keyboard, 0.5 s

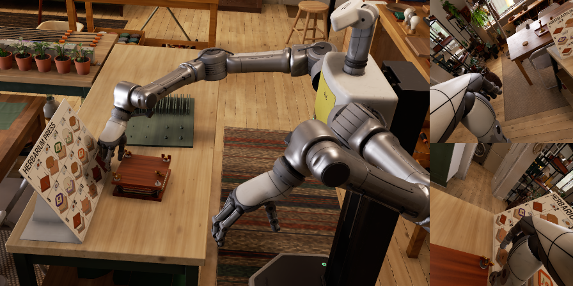R -278 977 1325, -3 100 1, -44 0 -90, 31, tips 13 18 134, 16 83 135, 7 47 80, -11 44 71. L 104 699 743, 0 100 1, 97 0 26, 104, tips 9 10 133, 25 -112 135, 6 -113 135, -11 -113 131. Base. Camera 1107, 3 55 83, 100 -6 0

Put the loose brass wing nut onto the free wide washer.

R> d37 r9 w11 i3 q16 j10 x1
